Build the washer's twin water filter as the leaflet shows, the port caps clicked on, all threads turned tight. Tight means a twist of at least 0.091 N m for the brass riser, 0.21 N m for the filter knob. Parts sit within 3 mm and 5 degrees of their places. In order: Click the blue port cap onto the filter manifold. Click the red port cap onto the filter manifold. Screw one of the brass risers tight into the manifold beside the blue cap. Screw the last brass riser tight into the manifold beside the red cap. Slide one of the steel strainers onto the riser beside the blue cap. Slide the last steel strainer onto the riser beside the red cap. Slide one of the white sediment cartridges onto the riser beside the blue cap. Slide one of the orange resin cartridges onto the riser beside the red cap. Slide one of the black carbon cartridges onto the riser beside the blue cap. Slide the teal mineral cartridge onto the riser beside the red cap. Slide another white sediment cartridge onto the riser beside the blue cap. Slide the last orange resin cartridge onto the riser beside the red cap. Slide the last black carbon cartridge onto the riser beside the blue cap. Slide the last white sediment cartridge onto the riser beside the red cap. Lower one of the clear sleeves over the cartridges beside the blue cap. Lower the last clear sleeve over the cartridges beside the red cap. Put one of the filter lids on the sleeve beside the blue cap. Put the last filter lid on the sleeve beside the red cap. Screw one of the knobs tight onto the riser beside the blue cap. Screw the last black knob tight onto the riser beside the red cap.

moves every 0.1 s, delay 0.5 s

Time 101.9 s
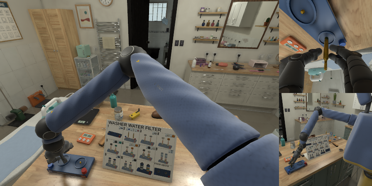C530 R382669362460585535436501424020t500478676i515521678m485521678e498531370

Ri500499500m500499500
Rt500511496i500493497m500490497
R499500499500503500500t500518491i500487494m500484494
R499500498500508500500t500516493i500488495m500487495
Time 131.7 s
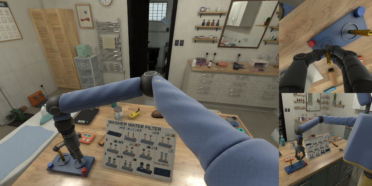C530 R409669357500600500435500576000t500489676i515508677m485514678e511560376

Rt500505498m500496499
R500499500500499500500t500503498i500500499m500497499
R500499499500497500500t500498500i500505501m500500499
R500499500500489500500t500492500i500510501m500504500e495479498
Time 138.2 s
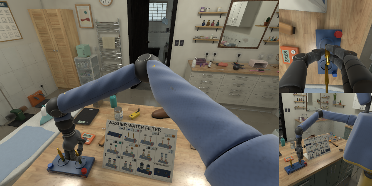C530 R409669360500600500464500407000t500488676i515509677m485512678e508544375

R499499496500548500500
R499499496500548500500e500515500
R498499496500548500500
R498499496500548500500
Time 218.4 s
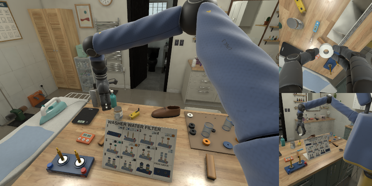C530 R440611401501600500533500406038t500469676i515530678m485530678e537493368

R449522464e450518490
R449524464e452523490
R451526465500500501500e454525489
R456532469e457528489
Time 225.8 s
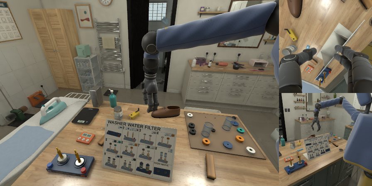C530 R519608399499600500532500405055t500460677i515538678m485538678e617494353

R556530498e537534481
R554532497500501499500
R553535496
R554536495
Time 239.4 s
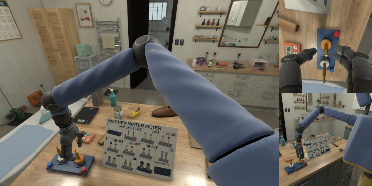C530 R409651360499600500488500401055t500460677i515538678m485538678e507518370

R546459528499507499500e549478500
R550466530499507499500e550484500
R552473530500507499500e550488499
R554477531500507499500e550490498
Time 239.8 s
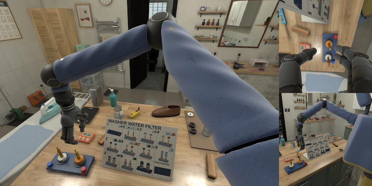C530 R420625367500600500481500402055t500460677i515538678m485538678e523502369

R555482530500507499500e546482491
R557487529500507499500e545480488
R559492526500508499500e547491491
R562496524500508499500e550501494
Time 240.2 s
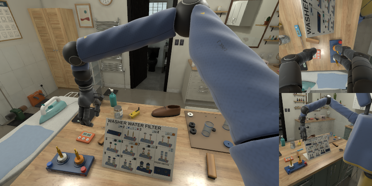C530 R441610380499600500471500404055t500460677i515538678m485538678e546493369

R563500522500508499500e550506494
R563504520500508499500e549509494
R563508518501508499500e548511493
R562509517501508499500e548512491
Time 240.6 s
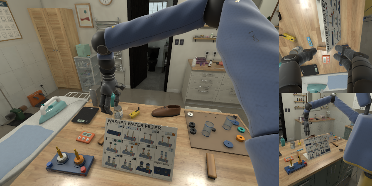C530 R467604394499600500460499408055t500460677i515538678m485538678e568486365

R562512515500508499500e546514490
R562515513500508499500e545516489
R562517511501508499500e544518488
R562519510501508499500e543520487
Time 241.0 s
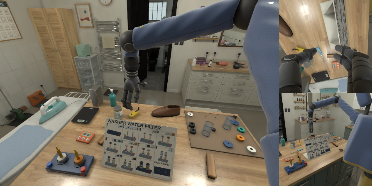C530 R495606403499600500449499414055t500460677i515538678m485538678e591489361

R562521509500508499500e543526487
R561522508500508499500e542529487
R561523508500508499500e540527485
R561524508501507499500e536524484
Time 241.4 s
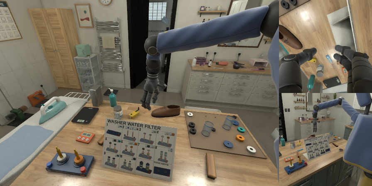C530 R522613410499600500439499421055t500460677i515538678m485538678e612496356

R560527507501507499500e532523484
R558530507500507499500e529523485
R556533507500507499500e525525487
R553536507501507499500e523526488
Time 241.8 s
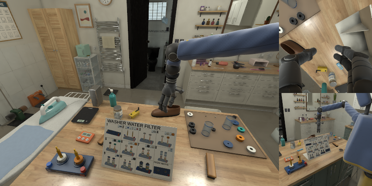C530 R550624415499600499430499429055t500460677i515538678m485538678e631507349

R550540507501507499500e518524491
R546545505501506499500
R536549504501505500500
R527551502501504500500
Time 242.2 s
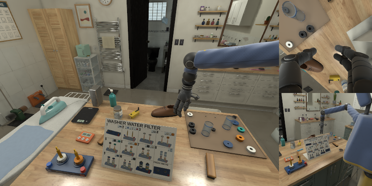C530 R576638419500600499423499437055t500460677i515538678m485538678e644517343

R515543501e503530504
R506531500501501499500e503530503
R500516499e503523501
R499504499e502514500
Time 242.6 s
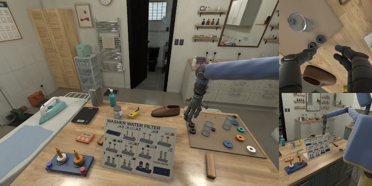C530 R596658422500600499417499444055t500460677i515538678m485538678e651528340

hold
hold
hold
hold
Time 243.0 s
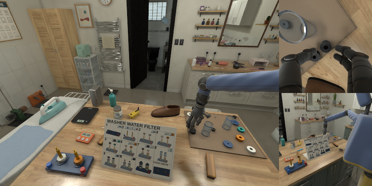C531 R601674422500600499416500446055t500460677i515538678m485538678e652539340

R499499499
R499500499
R499505499e501512501
R500512498e500518502
R501517498
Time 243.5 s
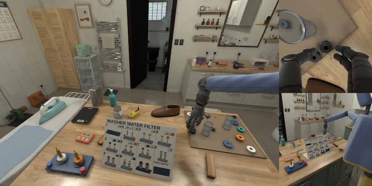C530 R601673423500600500416500446055t500460677i515538678m485538678e653540340

R500517499
R499512499
R499508499
R499503499
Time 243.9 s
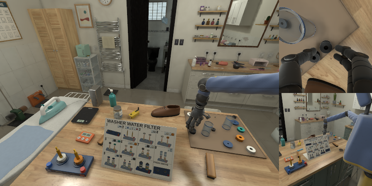C530 R601677423500600499416500446055t500460677i515538678m485538678e653544340

hold
Rt500505500i500496500m500496500
Ri500495500m500495500
Rt500505500i500495500
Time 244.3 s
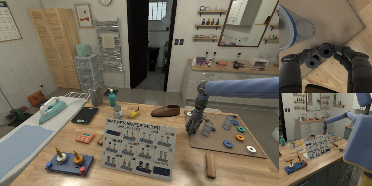C530 R601683423500600499416500446055t500460677i515538678m485538678e652546341

Rt500506500i500495500m500495500
Rt500506500i500495500m500495500
Rt500506500i500495500m500495500
Rt500501500i500499500m500500501
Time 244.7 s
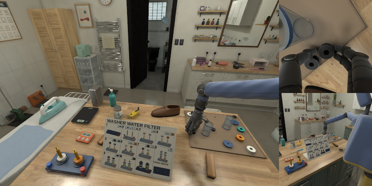C530 R601683423500600500416500446051t500463677i515537678m485537678e652547342

Rt500505498i500497499m500498499
Rt500508497i500494498m500495498
Rt500511497i500491498m500493498
hold
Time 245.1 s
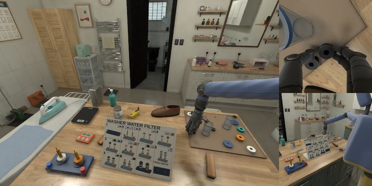C530 R601683423500600500416500446041t500468677i515532678m485532678e652546341

Rm500493499
hold
hold
hold
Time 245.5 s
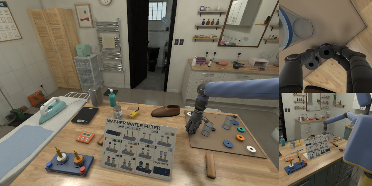C530 R601683423500600500416500446039t500470676i515532678m485531678e652547341

R496489499
R490480500
R472476504
R453478506e478492521
R440479509500500500500e469491528
R436480511e465493530
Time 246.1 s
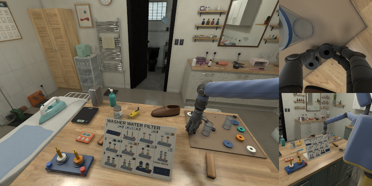C530 R600682423500600500416500446039t500470677i515532678m485531678e652546341

R435481510e462493530
R436482509e460492529
R436481509e458494528
R435480509e456494527
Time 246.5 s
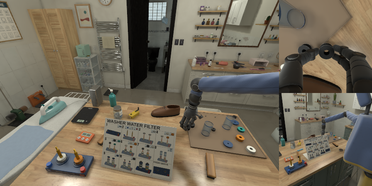C530 R583673426500600500416500446039t500470677i515531678m485531678e644542348

R434481509e454496526
R435481509e451496525
R436481509e451495522
R435481508500501501500e449493520
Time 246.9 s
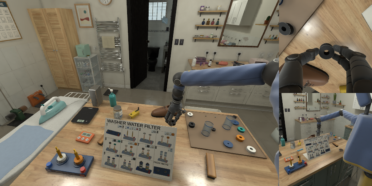C530 R555665430500600500416500446039t500470677i515531678m485531678e627538361

R435481507
R435481505
R435483501
R433483499e441488511
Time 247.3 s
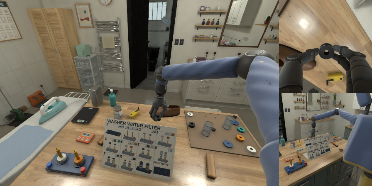C531 R526658435501600500416500446039t500470677i515531678m485531678e606535371

R433484496e439481507
R433483493e441488505
R435486489e445498504
R436486486e447500502
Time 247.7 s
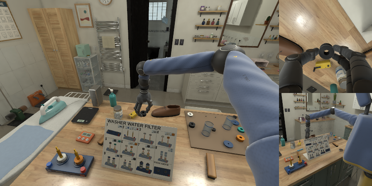C531 R498650437500600499415500447039t500470677i515531678m485531678e583532378

R437488481e447497499
R438489476e445489495
R439490470e449490493
R441492465e454497493
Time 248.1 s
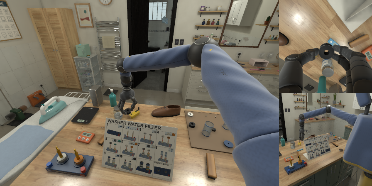C531 R469644434500600499415500447039t500470677i515531678m485531678e558526380

R445495461
R448496458
R451498454
R453499450e463502491
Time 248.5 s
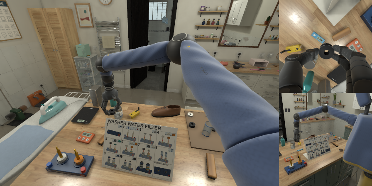C531 R439639422500600500415500447039t500470677i515531678m485531678e535521378

R454500448e458489485
R455500448e459491484
R455499448e461502486
R457501449e461507486
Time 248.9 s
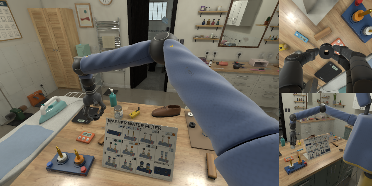C530 R419638406500600500415500447039t500470677i515531678m485531678e519521374

R458502450
R461504454
R470509465
R482513479500501501500
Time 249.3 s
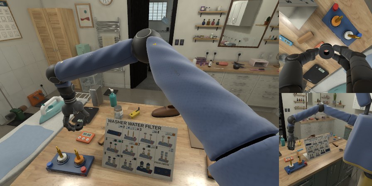C530 R399639384500600501415501447039t500470677i515532678m485531678e502518368

R492510490
hold
hold
hold
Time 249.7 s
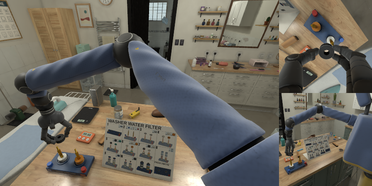C530 R383641365500600500415501447039t500470677i515532678m485531678e487522362

hold
R500499499
hold
hold
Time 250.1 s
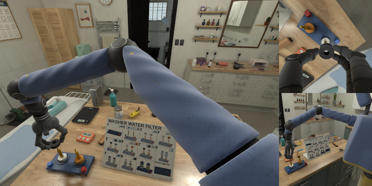C530 R381644363500600500415500448039t500470677i515532678m485531678e485524361

hold
hold
R501498499500500499500
R502498499
R501499498
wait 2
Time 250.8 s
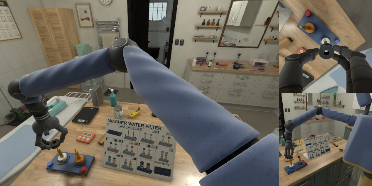C530 R381644363499600500415500448039t500470677i515532678m485531678e485524361

hold
R499509499
R499520499
R499525499500500501500e495517501
R500526500
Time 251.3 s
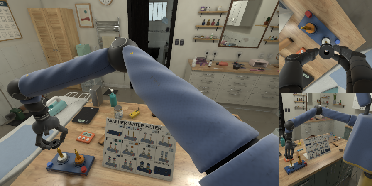C530 R381644363500600500415500448039t500470677i515532678m485531678e485524361

R500527499
R501528499
R501528499
R500526499
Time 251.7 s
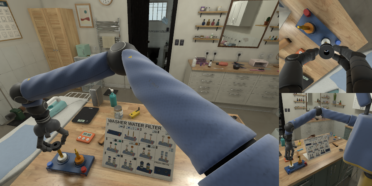C530 R381652363500600500415500448039t500470677i515532678m485531678e483529361

R500520498
R500512498e495508498
R500505499
R500500499t500507498i500493498m500495498
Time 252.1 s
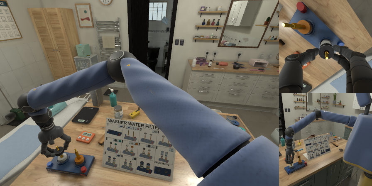C530 R381664363500600500415500448039t500470677i515531678m485531678e482537362

Rt500502500i500498500m500498500
Rt500499500i500501500m500501500
Rt500498500i500502500m500502500
R500498499t500497500i500503500m500503500
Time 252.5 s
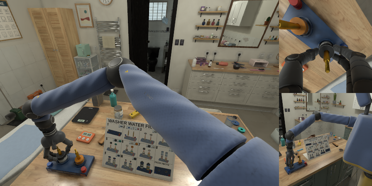C530 R381671363500600500415500448039t500470677i515531678m485531678e481541362

Rt500496500i500504500m500504500
Rt500493500i500505500m500506500
Rm500504500
hold
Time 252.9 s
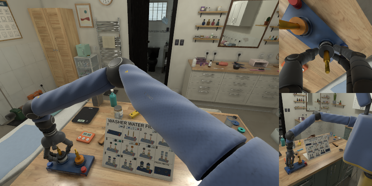C530 R381671363499600500415500448042t500468677i515533678m485532678e481541362

R500496499
R500486499
R501472499
R504456499
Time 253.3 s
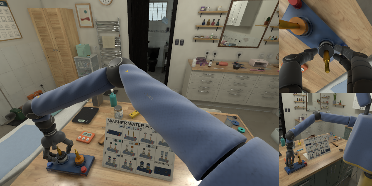C530 R381671363499600500415500448054t500461677i515538678m485538678e481541362

R509444500e512465501
R521441503e523461505
R534444506e534463509
R543448508e543467512
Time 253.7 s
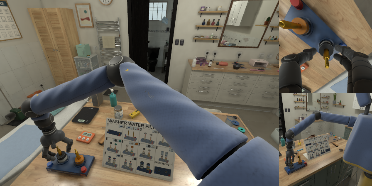C530 R381665363499600500415499448055t500460677i515538678m485538678e483537362

R548453509499500499500e547469511
R551456510e550472510
R553459509e553473508
R555461509e554475506
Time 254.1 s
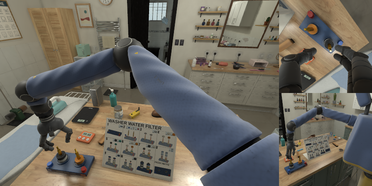C530 R390641365499600501415500448055t500460677i515538678m485538678e494520365

R556464510e555478504
R558470511e557481502
R561474511
R563480511
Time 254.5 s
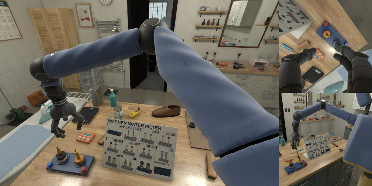C530 R411622369499600501415499448055t500460677i515538678m485538678e517506369

R563485511e559487495
R563489511e556477487
R562491511e555482486
R564494511e558495489
